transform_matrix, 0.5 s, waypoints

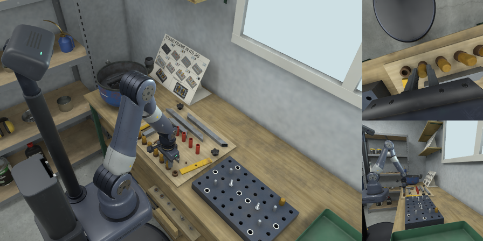R 363 67 49, -1 0 -100, 0 100 0, 23. Base. Camera -157 -660 1169, 46 56 -68, 78 -63 1
matrix: -1.000 -0.004 -0.006 0.363 -0.004 1.000 0.001 0.067 0.006 0.001 -1.000 0.049; gripper: 0.023
base: 0.000 0.000 0.000

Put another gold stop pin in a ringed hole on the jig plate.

matrix: -1.000 -0.004 -0.006 0.373 -0.004 1.000 0.000 0.033 0.006 0.000 -1.000 0.100; gripper: 0.000
